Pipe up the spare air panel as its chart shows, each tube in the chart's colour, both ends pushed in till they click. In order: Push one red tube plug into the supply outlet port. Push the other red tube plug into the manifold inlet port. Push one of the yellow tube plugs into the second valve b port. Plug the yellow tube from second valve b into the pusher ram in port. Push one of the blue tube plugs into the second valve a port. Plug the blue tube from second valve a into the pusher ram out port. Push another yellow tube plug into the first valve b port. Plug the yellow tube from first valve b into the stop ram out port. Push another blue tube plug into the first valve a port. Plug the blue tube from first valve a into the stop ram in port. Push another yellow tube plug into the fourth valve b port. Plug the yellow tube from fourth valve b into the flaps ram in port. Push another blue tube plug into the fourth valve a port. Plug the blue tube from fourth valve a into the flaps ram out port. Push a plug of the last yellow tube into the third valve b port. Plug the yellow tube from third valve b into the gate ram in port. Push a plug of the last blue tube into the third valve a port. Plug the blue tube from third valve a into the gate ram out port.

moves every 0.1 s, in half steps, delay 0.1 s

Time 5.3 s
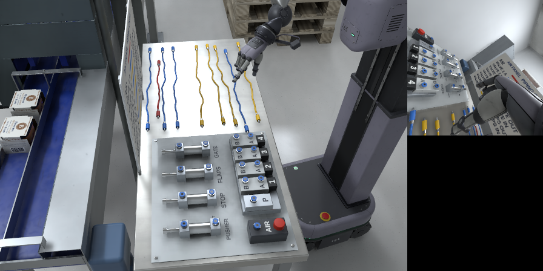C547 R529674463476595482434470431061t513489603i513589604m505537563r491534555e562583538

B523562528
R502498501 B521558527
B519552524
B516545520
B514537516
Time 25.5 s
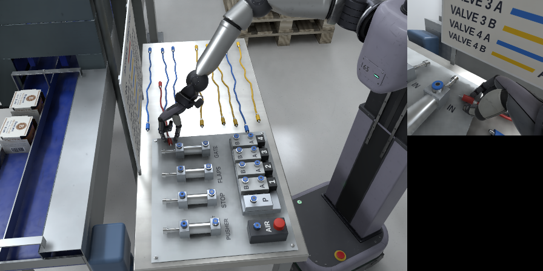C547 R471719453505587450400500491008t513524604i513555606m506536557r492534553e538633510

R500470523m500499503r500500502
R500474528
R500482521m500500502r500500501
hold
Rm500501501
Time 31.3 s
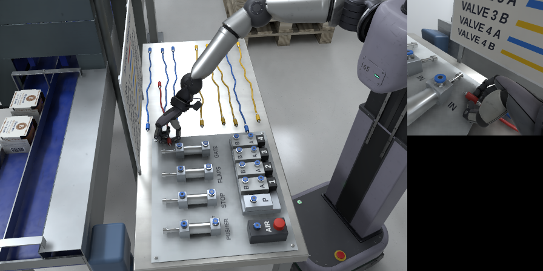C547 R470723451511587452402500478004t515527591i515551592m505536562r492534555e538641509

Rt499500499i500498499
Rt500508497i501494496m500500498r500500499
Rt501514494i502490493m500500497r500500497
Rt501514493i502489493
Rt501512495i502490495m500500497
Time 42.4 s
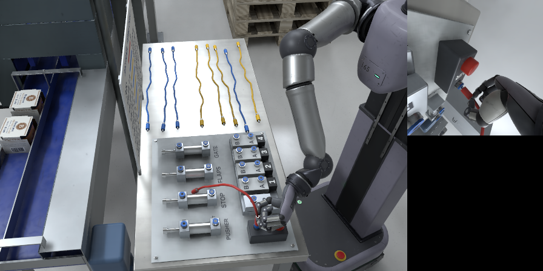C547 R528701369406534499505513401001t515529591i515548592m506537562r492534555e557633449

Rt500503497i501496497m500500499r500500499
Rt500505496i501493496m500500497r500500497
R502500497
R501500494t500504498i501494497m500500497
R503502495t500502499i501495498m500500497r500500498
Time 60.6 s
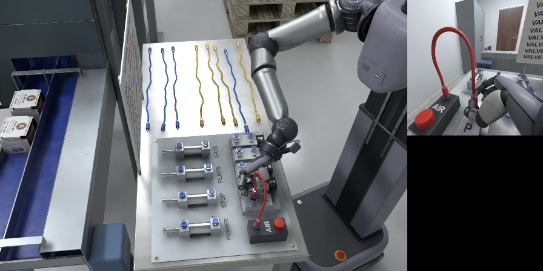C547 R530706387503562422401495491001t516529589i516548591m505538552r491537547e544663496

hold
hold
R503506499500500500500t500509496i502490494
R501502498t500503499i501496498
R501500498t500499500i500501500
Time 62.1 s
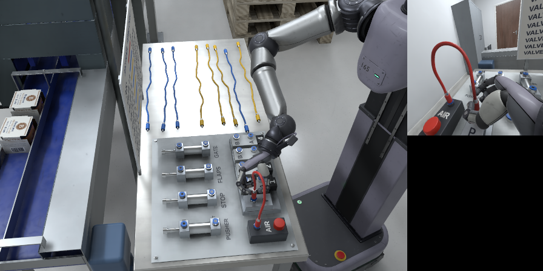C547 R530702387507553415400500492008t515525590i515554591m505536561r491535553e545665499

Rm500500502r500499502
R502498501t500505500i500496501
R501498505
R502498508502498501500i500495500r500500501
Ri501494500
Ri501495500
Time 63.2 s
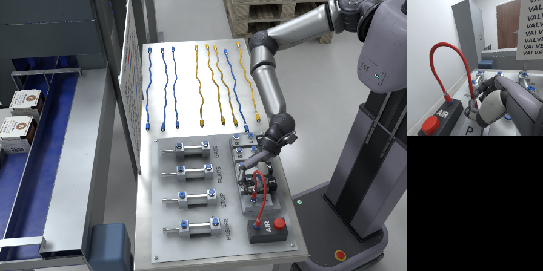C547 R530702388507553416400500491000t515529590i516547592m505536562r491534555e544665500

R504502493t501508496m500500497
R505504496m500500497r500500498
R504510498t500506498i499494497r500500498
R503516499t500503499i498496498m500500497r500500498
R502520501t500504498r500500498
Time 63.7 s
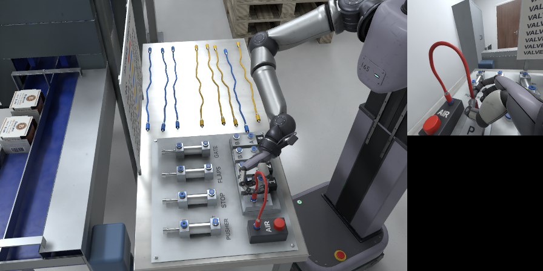C547 R530702388507553415400500491000t515530590i518545592m505536557r491534551e545665499

R502524501t500505498i500494497m500500497r500500498
R502528501t500507498i501493497r500501498
R502530501t500507497i501492496r500501498
R503528499t500508497i501491495m500501499r500501498
Rt500509497m500501499
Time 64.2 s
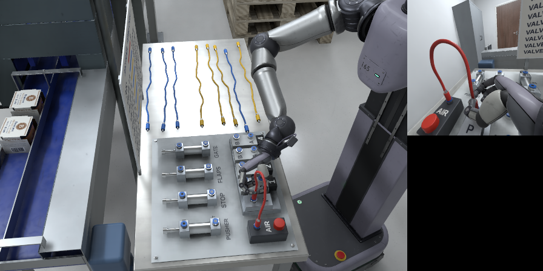C547 R530703388507552415400499491000t516530589i516546591m505536554r491535548e545666499

Rr500501499
Rm500501499
R503526502
hold
R503524502
R503512502
R503500499
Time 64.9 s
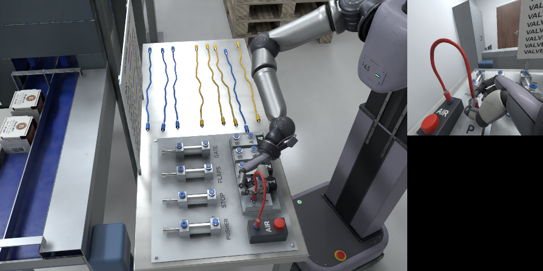C547 R530704387507552415400499491000t516530589i516546591m505538553r491536547e545666499

R503494499
R503492499
R503492499
Rt500506497i502491496
Rt500504498i501494497
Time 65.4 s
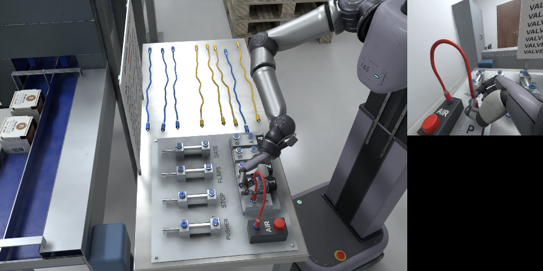C547 R530703388507553416400500491000t515531590i516547592m505538553r491536547e544665499

Ri500494497
Rt500503498
Rm500500501
Rt501503499i500496498m500499501r500500501
R503500499t501498501i500503499m500499504r500499504
R503502499t501493501i499509499m500499507
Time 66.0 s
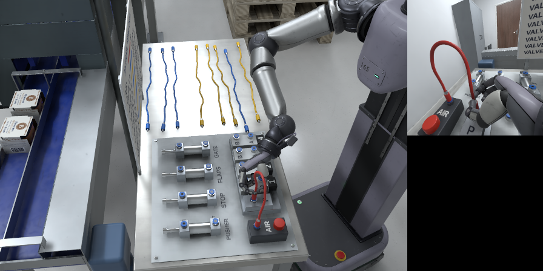C547 R530703387508553416400500491000t514529590i516546592m505538553r491536548e544665499

Rt501492500i499511499m500499505r500498506
R502502501t500493500i499509500m500500505r500499505
Rm500500504
R501492510r500500502
R500476523
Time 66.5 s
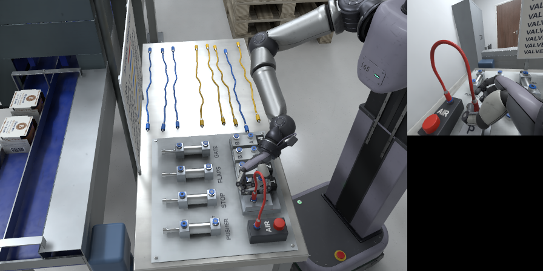C547 R530703388508553416400500491013t514521591i515558592m505537562r491534555e544665500

R498460543e494480550
R500448564
R502454582
R506472594
R508498606
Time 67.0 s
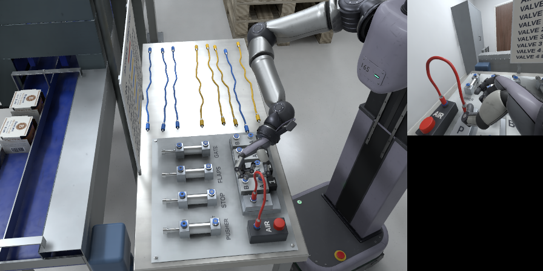C547 R530695399507553416400500491014t514521591i515558592m505537563r491534556e544659513

R506516621
R505526632e553484625
R503530640
R503532640504500500500
R502532642511500502500
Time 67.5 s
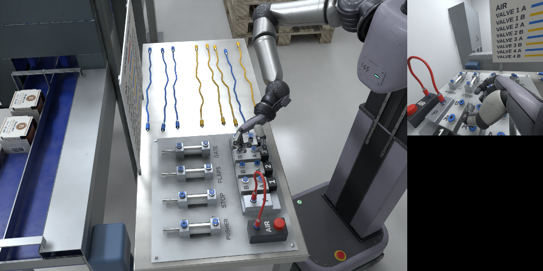C547 R530699424507553416400500491014t514521591i515558592m505537563r491534556e553655537

R503530640518500501500
R503530640524498502500
R504530638531498502500
R501528639533498503500
R504526638536500502500
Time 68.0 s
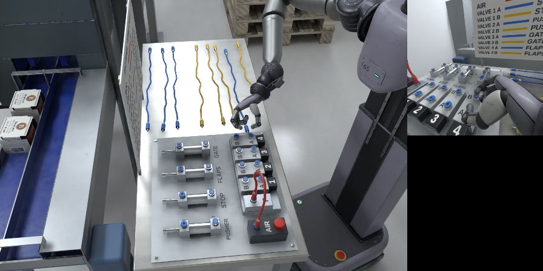C547 R530706453507565424400500491014t514521591i515558592m505537563r491534556e567643554

R508526638535500504500
R521520628533500503500
R534510609529500503500
R550504582525500501500
R561502554522500501500
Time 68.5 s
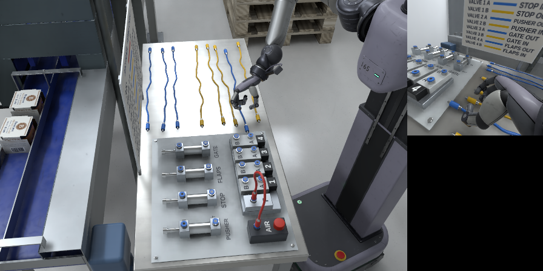C547 R533710479505580440400499491014t514521591i515558592m505537563r491534556e583632563

R559512525521500500500
R544526500516500500500
R526532487
R512524486
hold
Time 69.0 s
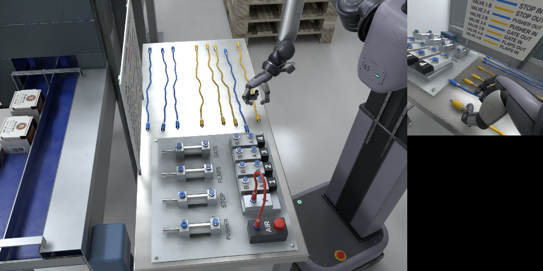C547 R542714483505586450400500491014t514521591i515558592m505537563r491534556e584632564

hold
hold
hold
hold
hold
R499500497
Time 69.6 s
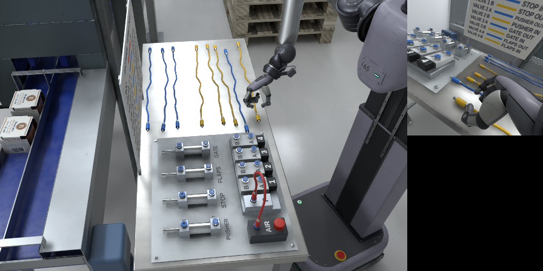C547 R543715483505586450400500491014t514521591i515558592m505537563r491534556e583632563

hold
R498500496
hold
R499500497
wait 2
R502510489t500501500
R503520479502500501500t500503499i500497499m500500499r500500499
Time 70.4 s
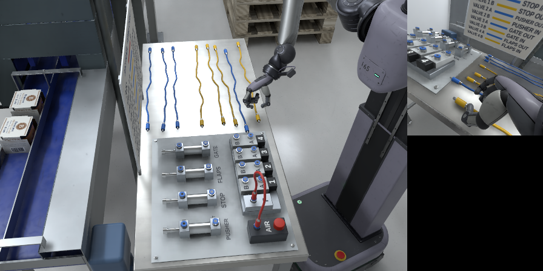C547 R543715483505587450400500491014t514521591i515558592m505537563r491534556e583633563

R503532474t500502500i500498500m500500499r501500500
R503540474t500503499i500497499r500500499
R503540483t500501500i500500501m500500501r500500501
R503534488t500502499i500497499m499500500r499500500
R501522494t500498500i500500501m500500501r500500501
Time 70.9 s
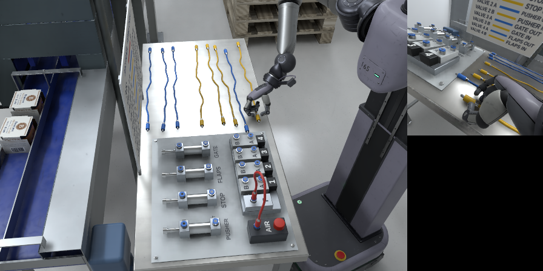C547 R543723479504587451400500491009t515524590i514555591m505536562r492534555e576638560

Rt500499500
Rt500499501
hold
Ri500501500
hold
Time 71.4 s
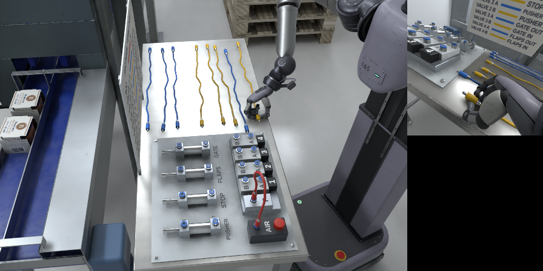C547 R543724478504587451400500491009t515524590i515555591m505536562r492534556e575639559

hold
Rt500504500i500496500
hold
Ri501495500
Rt499498500i500495500
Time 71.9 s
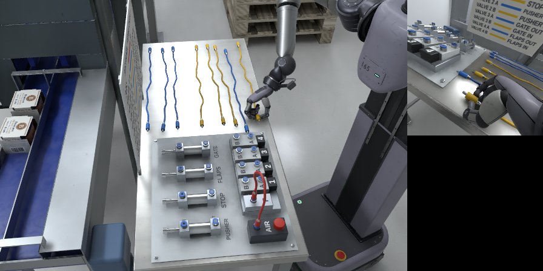C547 R543724478504587451400500491005t515526590i515552591m505536562r492534556e575639559

Ri500495500
Ri500495500
Rt500502500i501498499r500500499
Rt500509497i501493496m500500498r500500498
Rt501515494i502489493m500500497r500500497
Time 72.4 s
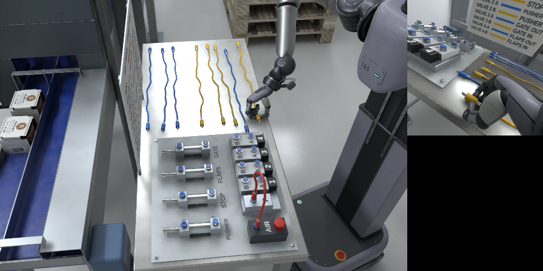C547 R543724478504587451400500491004t515526590i516547591m505537562r492534555e575639559

Rt501515493i502488492
Ri502488493m500500497r500500498
Rt501514494r500500498
Rm500500497r500500498
Ri501487492r500500498
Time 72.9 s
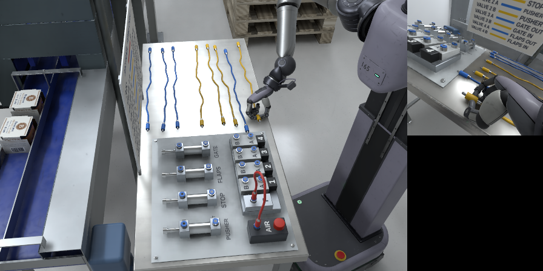C547 R543724478504587451400500491001t515528590i517547591m506537557r492534551e575639559

hold
Ri502487492m500500498r500500498
hold
hold
Rm500501498r500501498
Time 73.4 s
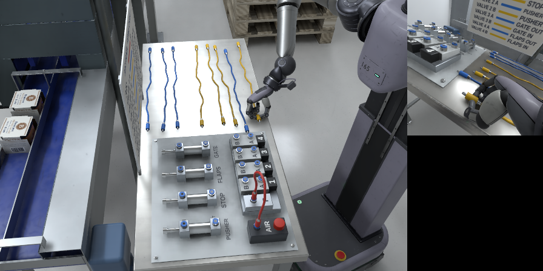C547 R543724478504587451400500491001t515528590i516547591m506537555r492534549e575639559

R498498499
R498484499
R493468496
R478462490t501510496i502490495m500500499r500501499
R463468481501500503500t501506498i501494497
R454484476507502511500
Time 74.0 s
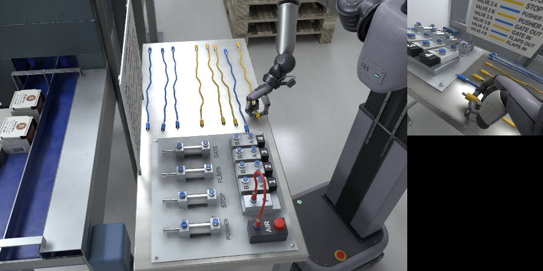C547 R541720478504587451400500491002t514528590i515547592m506538553r492535547e576638560

R453494473517502523500
R459494472524502535500
R465490468528502539500e458540469
R471482467530500540500
R475478467530500540500
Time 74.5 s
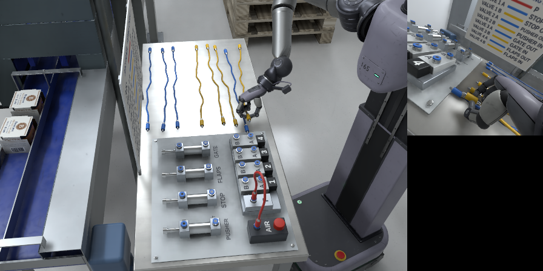C547 R532718473487592462402483491003t514527590i515547592m506538552r492536547e568644555

R478472466532498541500
R479470467532496541500
R482470467532494541500
R484468468532492541500
R487468467533490540500
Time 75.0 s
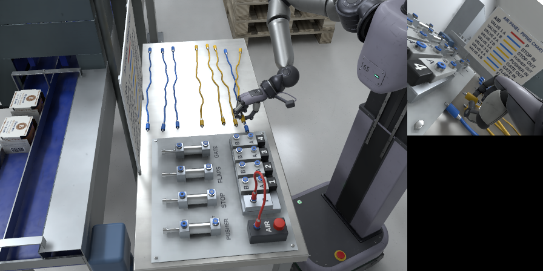C547 R527713467462590481411459482003t514527590i515547592m506538552r492536547e561650547

R488470465534488538500
R489472464532486537500
R491472460532484537500e479524465
R493474459533482535500
R494476458534480533500
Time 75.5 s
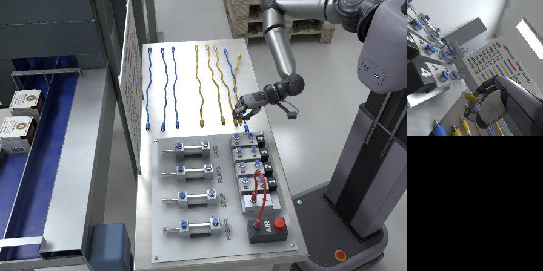C547 R524706461440580495427443463003t515527590i515547592m506538552r492536547e556655540

R494478458534480533500
R495480456534478533500
R498482455533476531500
R499482453534474529500
R499482453535474527500
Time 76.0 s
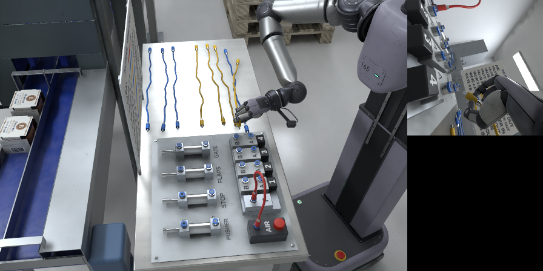C547 R522702453424564502448440440003t515527590i515547592m506538552r492536547e552657533

R501484454536472525500e486496480
R502486453535470523500e488496484
R501486454534468522500
R501486454535468520500t499507497
R502488453534466517500
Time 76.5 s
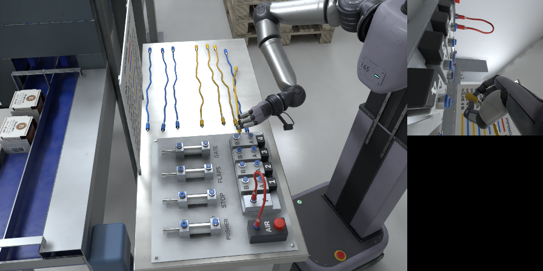C547 R521699443413550499472450418003t515527591i515547592m506538552r492536547e549655530

R502488453535466515500
R505488452534464513500
R503488451535466511500
R504488449537468508500
R503488439542476503500
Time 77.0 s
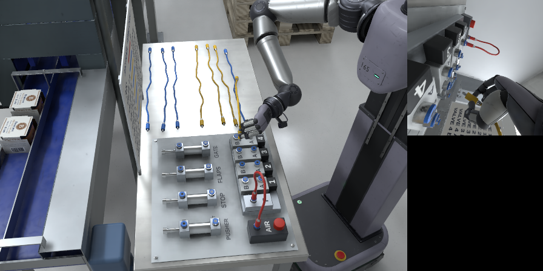C547 R522696434410542489497470405003t514527590i515547592m506538552r492536547e545650526

R502488432546486501500t501509496i502492496
R503498426545494498500t501510495i502490495e464472410
R504510429540498498500t501511494i502489494e470484407
R505526447529500498500t501513494i501488493e483502426
R505536468t501511495i501490494
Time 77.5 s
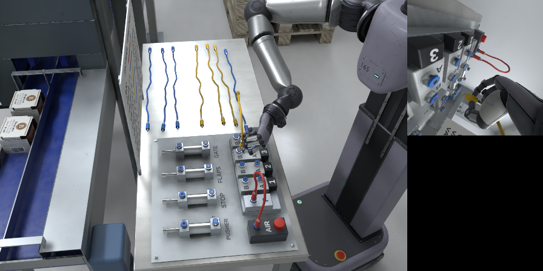C547 R522696421411544495505499400002t514528590i516547592m506538552r492536547e539645510

R503530486t501510496i501491495
R503518495t501506497i500494496r500501500
hold
hold
hold
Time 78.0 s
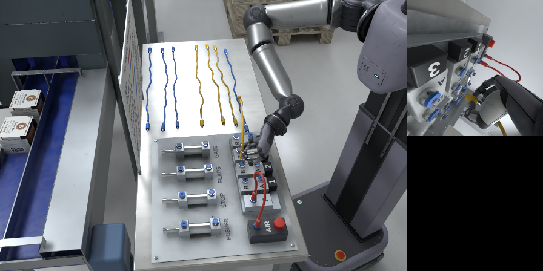C547 R522701418411545497505503400003t513527590i515547591m506538552r492537546e539647507

hold
hold
hold
R503498499
hold
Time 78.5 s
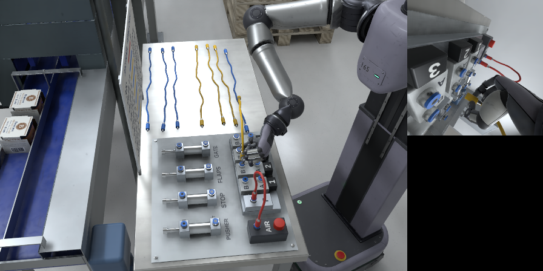C547 R522701418411545497505503400003t514527590i515547591m506538552r492537547e539647507

hold
hold
hold
hold
hold
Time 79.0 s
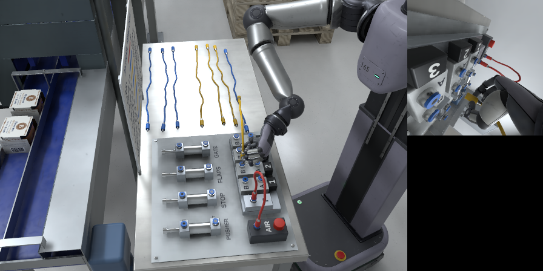C547 R522701418411545497505503400003t514527590i515547591m506538552r492537547e539647507

hold
hold
hold
hold
hold
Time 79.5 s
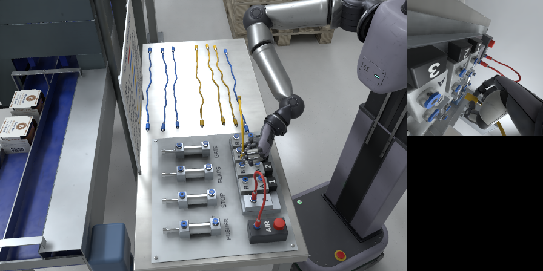C547 R522701418411545497505503400003t514527590i515547591m506538552r492537547e539647507

hold
hold
R504504498495500501500
R502506497487500502500
R502510497
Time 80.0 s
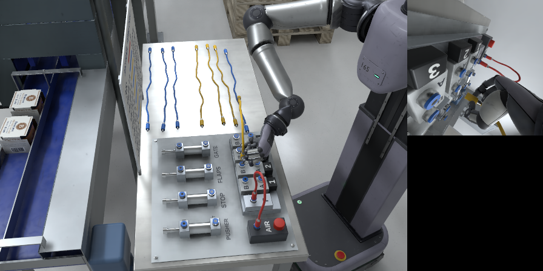C547 R522701418410544496505501400003t514527590i515547591m506538552r492537547e539648507

R503510499
R503508499
R503510499
R501510498
R503512499
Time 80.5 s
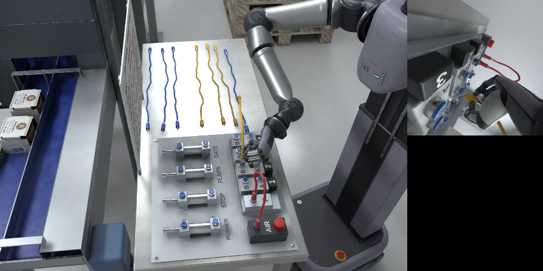C547 R522703418410544494505497400003t514527590i515547591m506538552r492537547e540650508

R502514501
R501514503
R501512503t502509496i502492496
R499510502t502510496i502491496
Rt502511495i502489495
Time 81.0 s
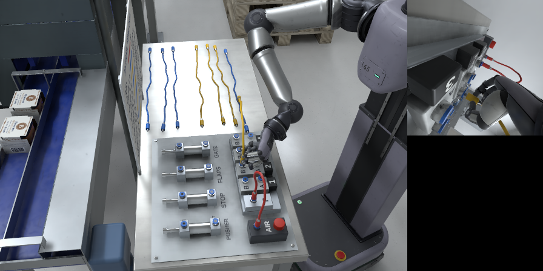C547 R522705418410543494505497400002t513528589i517548591m506538552r492537547e540650507

Rt502512495i501488494
Rt503513494i501487492
Rt504514493i502486491
hold
R502504501t502507497i501493496
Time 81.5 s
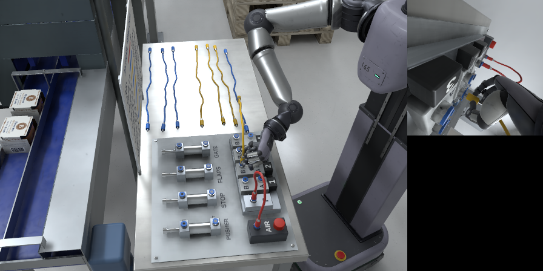C547 R522705418410544494505497400001t512528589i516547591m506538552r492537547e540650507

R503502499500500500500t499500500i501500500
R503500499t500498500i501501500
Rt500497500i500502500
R503494499t500496501i499503500
R503486499t500497500
